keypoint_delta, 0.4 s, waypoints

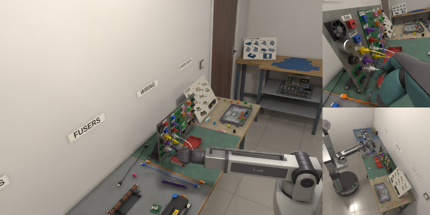R -7 969 1207, -66 65 39, 53 3 85, 11, tips 15 26 122, 15 69 123, 6 36 87, -9 32 79, -18 32 70. Base. Camera 1964, -3 47 88, 100 6 0

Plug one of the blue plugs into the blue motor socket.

R353553535524530485529528493t500502500i500499500m500500500r500499499l500500501 B500500500
